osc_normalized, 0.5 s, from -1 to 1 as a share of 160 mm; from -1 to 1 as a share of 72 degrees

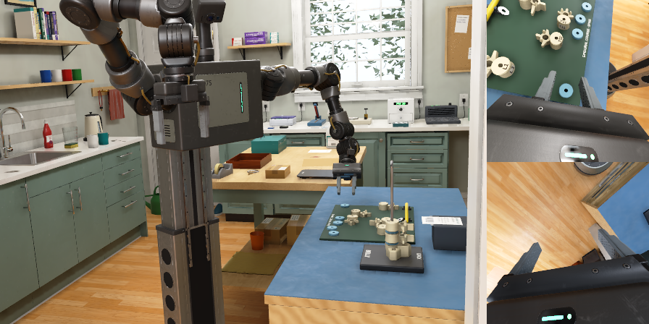R 480 -412 430, 0 0 -100, 0 100 0, 110. L 214 529 73, 38 -59 -71, -84 -54 0, 45. Base. Camera 1450 -1097 577, -74 65 -18, 67 74 -5

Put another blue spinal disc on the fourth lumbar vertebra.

[0.000, 0.000, 0.000, 0.000, 0.000, 0.000, -1.00, -0.057, 0.065, -0.019, 0.001, -0.002, -0.027, 0.18, 0.000, 0.000, 0.000]
